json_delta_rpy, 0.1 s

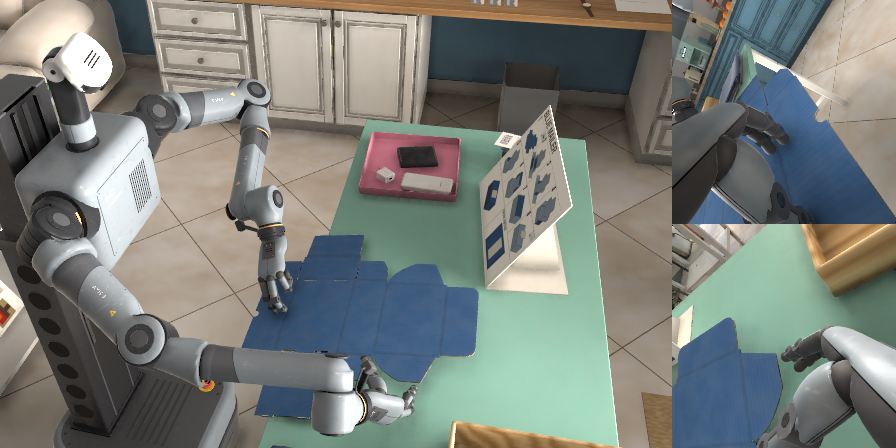R 744 -196 852, -16 93 -32, 81 -7 -58, 96, tips 17 -11 122, 29 104 124, 6 104 125, -13 40 67. L 451 34 792, 38 -3 -92, -8 99 -6, 76, tips 16 0 124, 28 -93 125, 6 -93 125, -13 -41 67. Base. Camera 880 -1078 1985, -20 74 -64, 97 24 -2

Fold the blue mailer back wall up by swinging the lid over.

{"right": {"position": {"x": 0.3, "y": 0.1, "z": 0.3}}, "left": {"position": {"x": 0.3, "y": 0.1, "z": -3.2}}}
